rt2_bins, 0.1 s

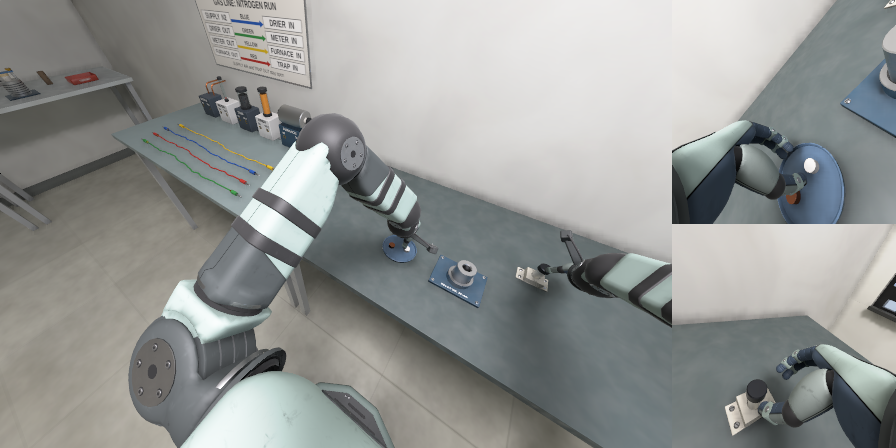R 695 -256 97, 43 29 -85, 54 -84 -1, 42, tips 13 12 104, 20 66 105, 6 66 105, -8 34 55. L 596 111 51, 3 -3 -100, -100 -6 -2, 30, tips 13 -18 104, 20 -60 105, 5 -60 105, -9 -34 55. Camera 120 45 610, 54 39 -75, 58 -81 0

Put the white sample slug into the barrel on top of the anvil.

0 128 128 128 128 128 128 123 128 128 128 128 128 128 128 128 128 128 128 128 128 126 123 128 128 128 160 128 128 128 128 128 128 128 128 128 128 128 128
